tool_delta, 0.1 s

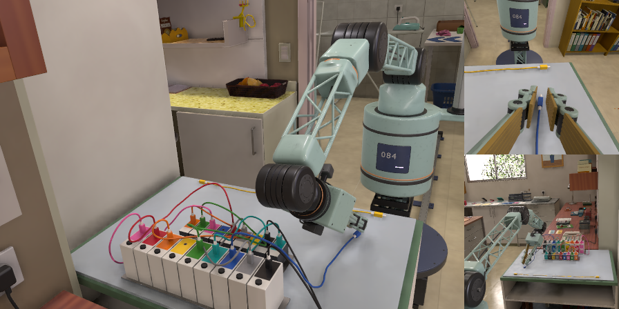R 264 539 832, 56 61 56, 71 -1 -71, 20. Base. Camera 597, -3 38 93, 100 7 0

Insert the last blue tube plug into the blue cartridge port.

R490500508500501500500 B500500500
